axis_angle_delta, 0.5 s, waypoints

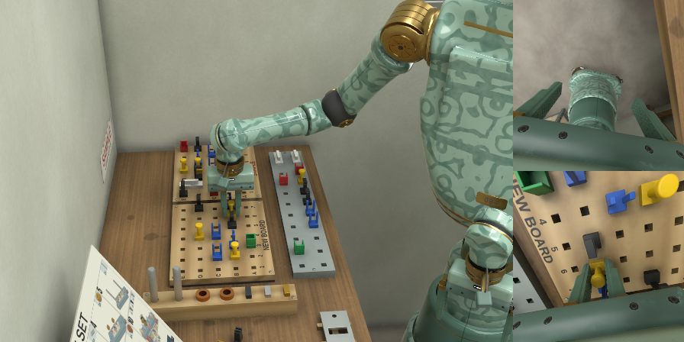R 203 -589 842, 0 0 -100, 59 -80 0, 21. L 346 42 899, 0 0 -100, 0 -100 0, 110. Base. Camera 1315 165 1774, -73 -45 -52, -52 85 0

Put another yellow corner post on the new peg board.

right position: 0.0 0.0 -0.8; rotation: 0.92 0.36 0.18 0.3; gripper: 0.0
left position: 0.0 0.0 0.0
base: 0.0 0.0 0.0
